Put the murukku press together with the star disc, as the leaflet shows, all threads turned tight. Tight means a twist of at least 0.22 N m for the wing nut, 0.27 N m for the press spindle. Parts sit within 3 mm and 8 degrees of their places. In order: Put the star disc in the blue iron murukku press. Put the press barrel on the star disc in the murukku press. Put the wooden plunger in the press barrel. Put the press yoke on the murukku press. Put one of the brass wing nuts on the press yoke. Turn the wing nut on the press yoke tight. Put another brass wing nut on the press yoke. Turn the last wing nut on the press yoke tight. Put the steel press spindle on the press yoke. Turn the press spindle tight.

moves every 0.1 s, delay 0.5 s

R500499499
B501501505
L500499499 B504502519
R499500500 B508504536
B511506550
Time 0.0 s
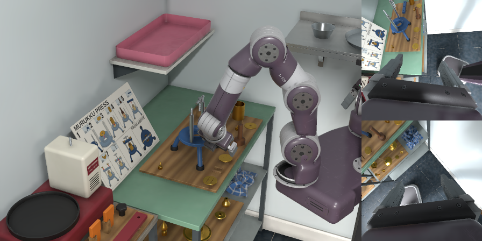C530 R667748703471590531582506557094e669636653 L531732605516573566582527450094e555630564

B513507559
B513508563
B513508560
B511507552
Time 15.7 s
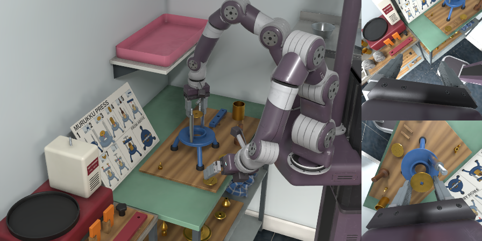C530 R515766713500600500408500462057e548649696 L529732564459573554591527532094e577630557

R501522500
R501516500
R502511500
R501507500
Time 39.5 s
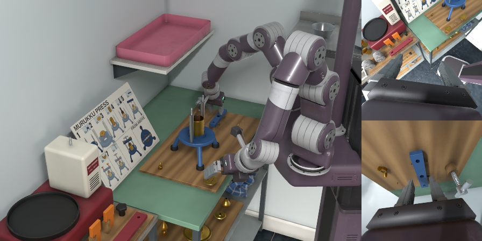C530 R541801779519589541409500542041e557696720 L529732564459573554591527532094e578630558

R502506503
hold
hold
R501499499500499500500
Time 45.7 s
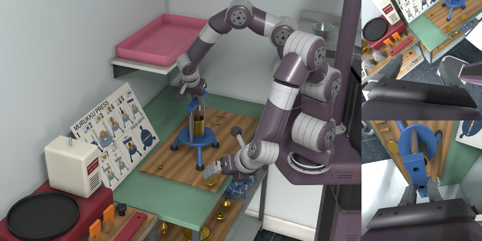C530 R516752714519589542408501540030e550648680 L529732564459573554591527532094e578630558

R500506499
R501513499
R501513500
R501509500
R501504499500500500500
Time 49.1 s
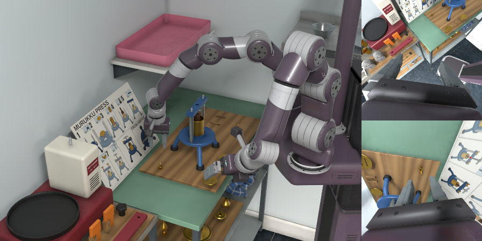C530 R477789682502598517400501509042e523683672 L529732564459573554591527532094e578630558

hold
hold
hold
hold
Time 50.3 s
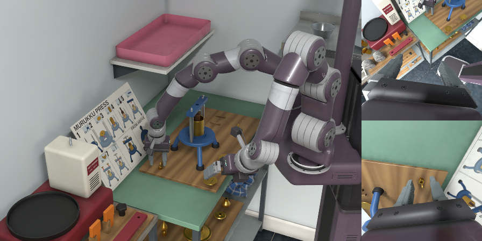C530 R477804682502599517400500509042e521694672 L529732564459573554591527532094e578630558

hold
hold
R501499500500500500478
hold
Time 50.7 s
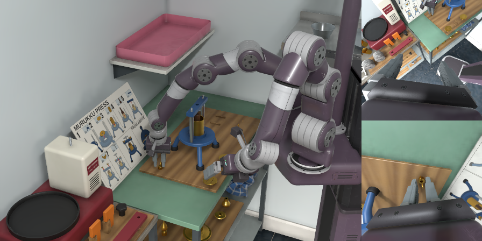C530 R479810687502599517400501508022e521699675 L529732564459573554591527532094e578630558

hold
hold
R501497500
R501486500
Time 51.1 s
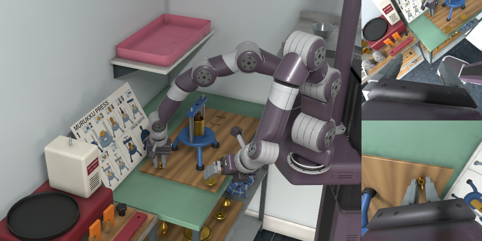C530 R479811687502599517400500508022e521699676 L529732564459573554591527532094e578630558

R501473500
R502460500
R503451501500499500500
R505447505500498500500
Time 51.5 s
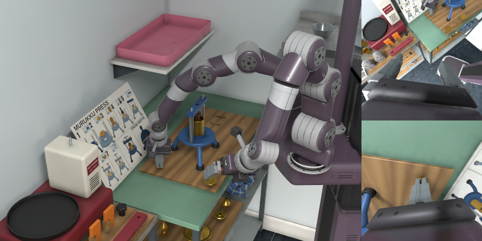C530 R479811687502599517400501508004e521699676 L529732564459573554591527532094e578630558

R508446509500497499500
R512448512500495499500
R515450515500494499500
R519452518500493499500
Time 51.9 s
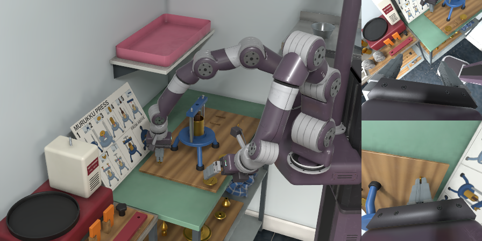C530 R479798687501599517400500507004e523685676 L529732564459573554591527532094e578630558

R521454522500491498500
R524458525500489498500
R528462528500488499500
R531467531500487499500
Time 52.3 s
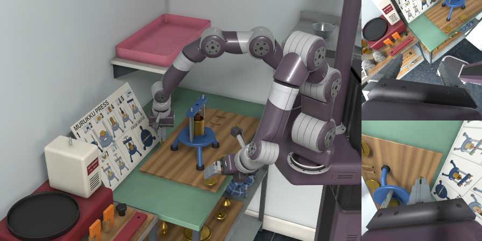C530 R482776691499599517400499501004e531665678 L529732564459573554591527532094e578630558

R533472534500485499500
R535477536501484499500
R536480537501484499500
R536485536501484499500
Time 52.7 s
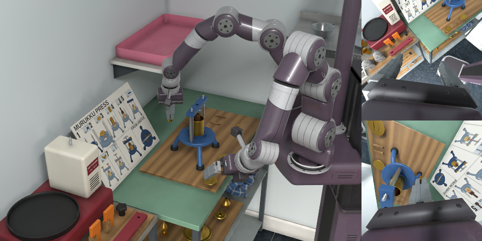C530 R492757701497599516401499486004e544650683 L529732564459573554591527532094e578630558

R533488534501485500500
R527491528501488500500
R520494520502491499500
R510497511
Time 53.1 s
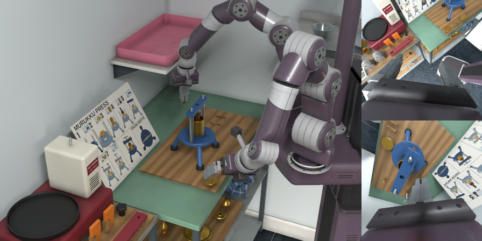C530 R506746715493599515407499464004e558640688 L529732564459573554591527532094e577630558

R503498504
R501499500500500500500
hold
R501499500
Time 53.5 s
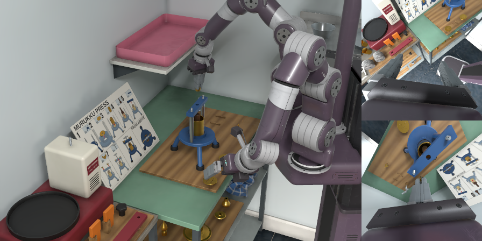C530 R519741728490599514416499446004e566637692 L529732564459573554591527532094e577630558

hold
hold
hold
hold
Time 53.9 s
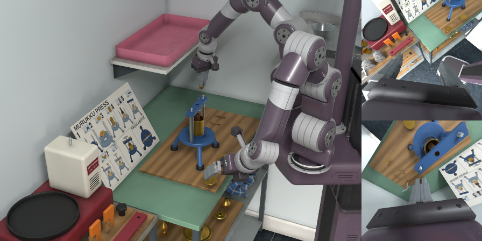C530 R520741730490598514417500444004e567636692 L529732564459573554591527532094e578630558

hold
R504505495
R507510490
R505511491
R503511495
R502510498
R501509500
R501509500
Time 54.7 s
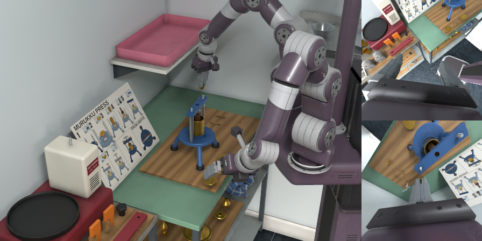C530 R521743729490598514417500444004e567637691 L529732564459573554591527532094e578630558

R501508500500501500500
R501504500500507500500
R501502499500514500500
R501502499500517500500
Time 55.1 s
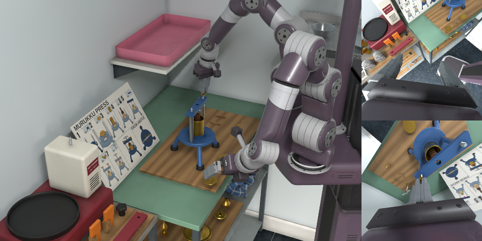C530 R522747727490598514417500444004e565639692 L529732564459573554591527532094e578630558

R501502499499517500500
R501502499499517501500
R501502499500517501500
R501502499499518500500
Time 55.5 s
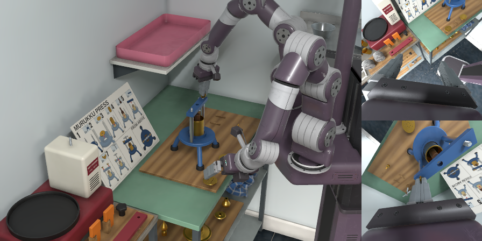C530 R522750727491598515413500450004e564640693 L529732564459573554591527532094e578630558

R501501499499516500500
R501501499500510500500
hold
hold
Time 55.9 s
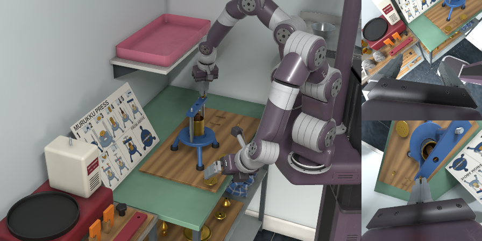C530 R522750727495598517404500474004e563641692 L529732564459573554591527532094e578630558

hold
R501502499500500500540
R501502499500500500540
R500499500500500500523
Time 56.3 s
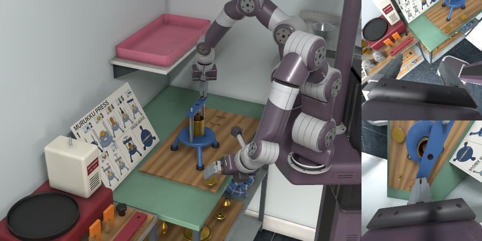C530 R522750727499598518400500492004e562641692 L529732564459573554591527532094e578630558

hold
R498498497498500500500
R493498492495500500500
R492498488493499500500
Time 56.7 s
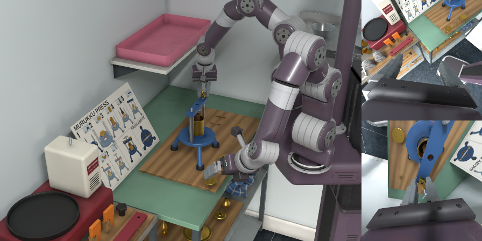C530 R522750727499598518400500492044e562641692 L529732564459573554591527532094e578630558

R495499485492495499500
R494499486492492499500
R489500488492492499500
R486500494494492499500
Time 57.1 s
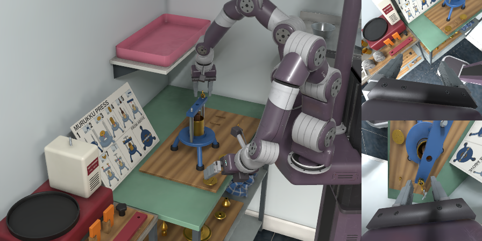C530 R520750725499599514400500492046e561641692 L529732564459573554591527532094e578630558

R485500501497492500500
R487500512499492500500
R489499523500492500500
R494499526500492501500
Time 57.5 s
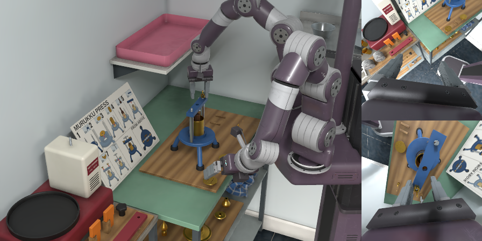C530 R516750719500600502402501481047e558642693 L529732564459573554591527532094e578630558

R503500521500491501500
R511500512500492500500
R517499506501492500500
R520499497501492500500
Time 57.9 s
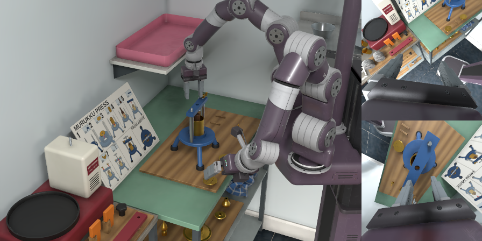C530 R510750725501600500405501469046e554645697 L529732564459573554591527532094e578630558

R521499485500492500500
R519499477500492500500
R515500473500492499500
R505499476500492499500
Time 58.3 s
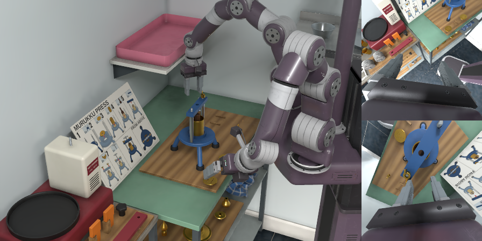C530 R514750730500600500409500459046e556646700 L529732564459573554591527532094e578630558

R494499481500492500500
R488500488499492500500
R486500495499492500500
R483499506500492500500
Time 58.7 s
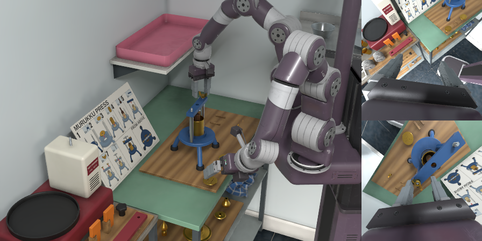C530 R521750722500600500415500448047e560642695 L529732564459573554591527532094e578630558

R480499517500492500500
R484500522500492501500
R495500520500491501500
R506500515500491500500
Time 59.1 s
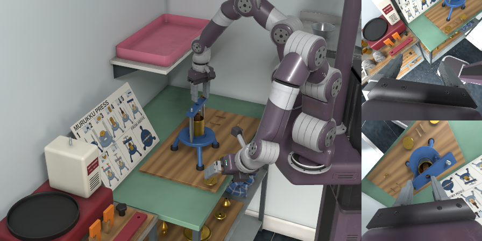C530 R517750717500600500422500438047e558642693 L529732564459573554591527532094e578630558

R514499511501492500500
R520499504501492501500
R526499494501492500500
R527499485500492499500
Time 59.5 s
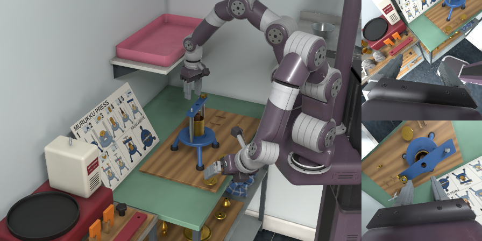C530 R511750724500600499430500428046e554645697 L529732564459573554591527532094e578630558

R523500481500492499500
R513499480500492500500
R502499480500492500500
R493500484500492499500
